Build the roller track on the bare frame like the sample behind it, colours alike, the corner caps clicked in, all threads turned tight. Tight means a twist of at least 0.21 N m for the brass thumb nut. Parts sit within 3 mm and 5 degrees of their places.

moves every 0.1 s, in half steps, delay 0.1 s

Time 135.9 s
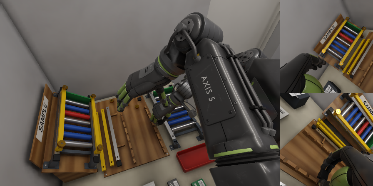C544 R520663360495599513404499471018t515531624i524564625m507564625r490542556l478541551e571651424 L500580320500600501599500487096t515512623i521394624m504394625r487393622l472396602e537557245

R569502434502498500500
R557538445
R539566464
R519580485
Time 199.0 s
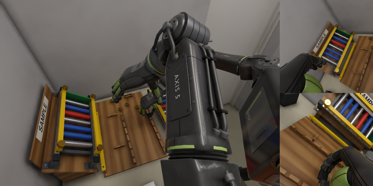C544 R505668380500600500406500467018t514530624i524563625m507564625r490542556l478541551e585620436 L497579326500600501595500470096t515512623i521394624m504394625r487393622l472396602e519557245

R554488592
R553488590
R553486590
R551484591
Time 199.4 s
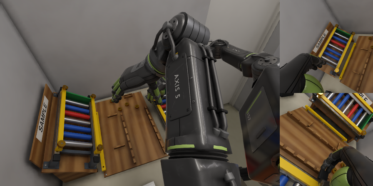C544 R517665400500600500405500468018t514530624i524563625m507564625r490542556l478541551e605613444 L497580326500600501595500470096t515512623i521394624m504394625r487393622l472396602e519557245

R551486591499502498500
R551488591
R551486591
R553486590
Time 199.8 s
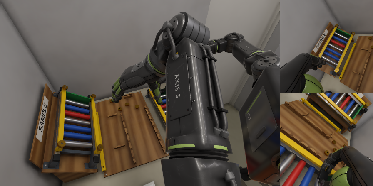C544 R528663421500600500405500468018t514530624i524563625m507564625r490542556l478541551e622606447 L497580326500600501595500470096t515512623i521394624m504394625r487393622l472396602e519557245

R553490590
R551496591
R548516586
R544542575500502500500
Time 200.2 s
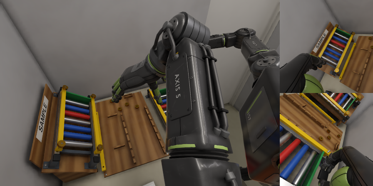C544 R539662442501600499405500469018t514530624i524563625m507564625r490542556l478541551e634600446 L497579326500600501595500470096t515512623i521394624m504394625r487393622l472396602e519557245

R532564554
R519578529
R508564508
R503528501
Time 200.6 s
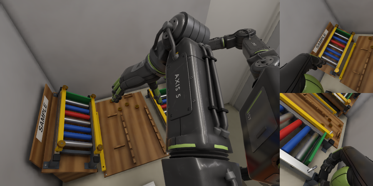C544 R545675452501600499405500469018t514530624i524563625m507564625r490542556l478541551e636601445 L497580326500600501595500470096t515512623i521394624m504394625r487393622l472396602e519557245

R501502497
hold
hold
R501498497
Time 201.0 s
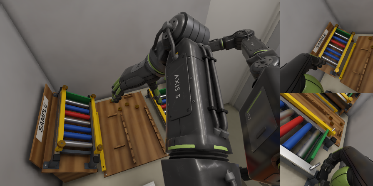C544 R545679452501600499405500469018t514530624i524563625m507564625r490542556l478541551e635602445 L497580326500600501595500470096t515512623i521394624m504394625r487393622l472396602e519557245

hold
R498498495
Rt503522492r500501500
hold
hold
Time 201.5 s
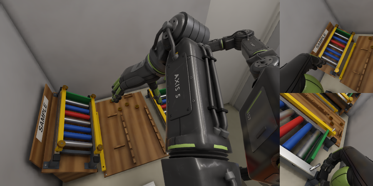C544 R545679452501600499405500469018t515530624i524563625m507564625r490542556l478541551e634602445 L497580326500600501595500470096t515512623i521394624m504394625r487393622l472396602e519557245

R501498497501502502500
R501500497500504500500
R501502497500504500500
R501504497
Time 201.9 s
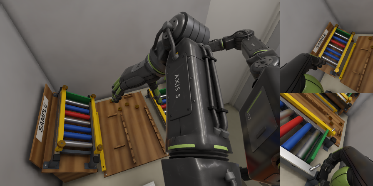C544 R545679452500600499404500471018t515530624i524563625m507564625r490543556l478541551e635602445 L497580326500600501595500470096t515512623i521394624m504394625r487393622l472396602e519557245

R501506497
R501506497
R501504497
hold
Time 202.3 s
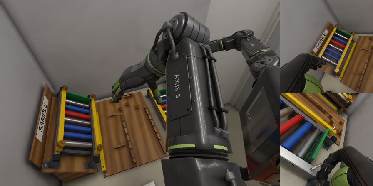C544 R544681452500600499404500471018t515530624i524563625m507564625r490543556l478541551e634603445 L497580326500600501595500470096t515512623i521394624m504394625r487393622l472396602e519557245

hold
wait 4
R501494497
hold
hold
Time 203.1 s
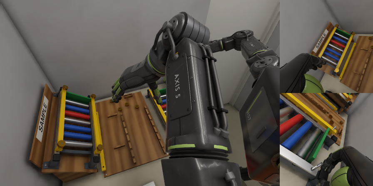C544 R544681452500600499404500471018t515530624i524563625m507564625r490543556l478541551e634603445 L497580326500600501595500470096t515512623i521394624m504394625r487393622l472396602e519557245

hold
R504500498t505532487i498483494m499484493
R504504498t505536483i497481492m499482491
R501512497t505537483i497480492m499481491
R501518497
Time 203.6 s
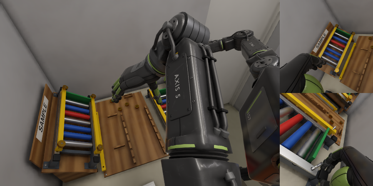C544 R545681452500600499404500471018t515530624i524563625m507564625r490543556l478541551e634603445 L497580326500600501595500470096t515512623i521394624m504394625r487393622l472396602e519557245

R503522497
R503530497
R503530497
Rt505538482m497483493
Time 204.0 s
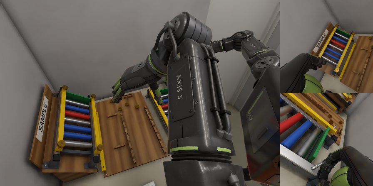C544 R544682452499600499404499472017t515530624i525562625m508563624r490543556l478541551e633604446 L497579325500600501595500470096t515512623i521394624m504394625r487393622l472396602e519557245

R505530498
hold
hold
R503506497499500498500t505536484i496483494m499484494
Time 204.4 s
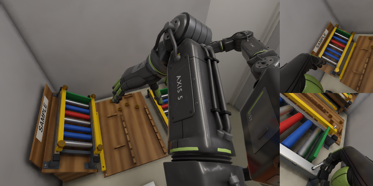C544 R544683452499600499404499472017t515530624i525562625m506563624r490543556l478541551e633604446 L497579325500600501595500470096t515512623i521394624m504394625r487393622l472396602e519557245

R503488497500500500500t504533486i496485494m499486494
R501486497t504530488i497485495m500486494
Rt504528489i498486495m500487494
Rt504527490i499487496m500488495
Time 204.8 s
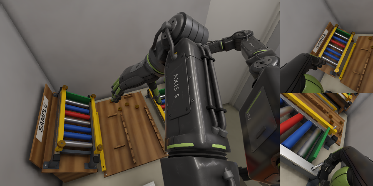C544 R544682452499600499404499472018t514530624i523562625m506563625r490543556l478541551e634603445 L496580326500600500595500470096t515512623i521394624m504394625r487393622l472396602e519557245

Rt503526491
Rt502520494i499490497m499491497
Rt501507498i499497499m500497499
Rt500499500i499501500m500501500
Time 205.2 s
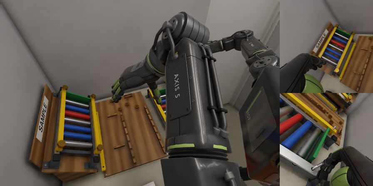C544 R544682452499600499404499472019t514529625i524562625m507564625r490543556l478541551e634603445 L497579326500600501595500470096t515512623i521394624m504394625r487393622l472396602e519557245

Rt500497500i499503500m500503500
Rt500496499i500505499m500505499
Rt500495500i500506500m500506500r500498503l500499503
Rt501497500i500504500m500503500r500497504
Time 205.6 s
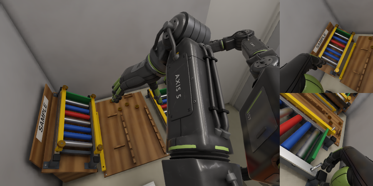C544 R544681452498600500404498472027t514525624i524567625m507568625r490543556l478541551e635602445 L497579326500600501595500470096t515512623i521394624m504394625r487393622l472396602e519557245

Rt501499500r500498506l501498506
Rl501499503
Rt500501500
Rr500500502l500500502
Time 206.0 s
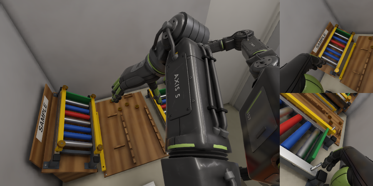C544 R544681452499600499404498472031t515524624i523569625m507570625r490540562l479539556e635603445 L497580326500600500595500470096t515512623i521394624m504394625r487393622l472396602e519557245

R501496497r500500502
R501490497r500500502
R498468496r500500502l500500502
R495444489501502502500
